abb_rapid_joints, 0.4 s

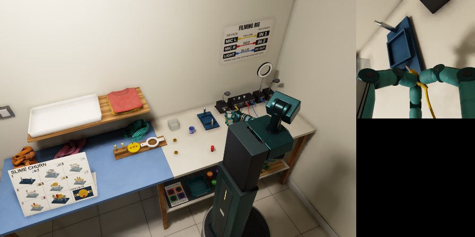R joints -64 22 103 64 -61 131, 158 555 893, -31 68 -66, 32 -58 -75, 8, tips 0 -7 135, 13 7 136, -13 8 136. Torso joints 537. Base. Camera -690 -606 2196, 27 69 -68, 92 -38 -2
MoveAbsJ [-64.2,22.4,103.2,64.4,-60.9,130.7], vmax, fine, tool0;
g_MoveTo 8.1;
Set_thumb [0.0,-6.8,134.6];
Set_index [12.9,7.5,136.5];
Set_middle [-13.2,7.6,136.0];
Set_torso [536.9];
Set_base [0.0,0.0,0.0];

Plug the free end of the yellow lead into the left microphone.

MoveAbsJ [-68.7,25.7,88.9,49.9,-35.1,135.2], vmax, fine, tool0;
g_MoveTo 0.0;
Set_thumb [0.0,-7.3,135.1];
Set_index [8.1,4.6,133.3];
Set_middle [-8.6,4.9,133.1];
